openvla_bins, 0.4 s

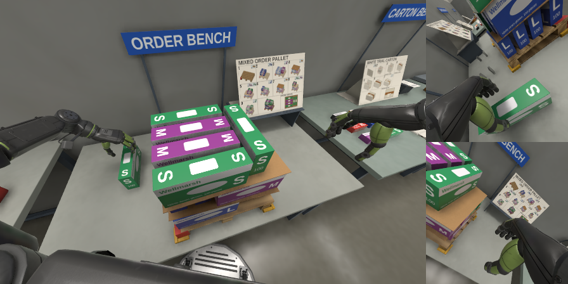R 346 6 373, 0 68 73, -32 -69 65, 68, tips 15 5 125, 21 88 126, 4 88 125, -13 89 122, -28 91 109. L -416 48 656, 0 68 73, -96 21 -20, 68, tips 15 -5 125, 21 -88 126, 4 -88 126, -13 -89 122, -27 -90 108. Base. Camera 656, 0 -68 -73

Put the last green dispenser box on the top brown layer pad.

128 128 128 128 128 128 182 128 128 128 128 128 128 128 128 128 128 128 128 128 128 128 128 150 151 128 129 129 158 128 125 128 128 131 128 128 132 128 128 131 128 128 134 129 128 128 128
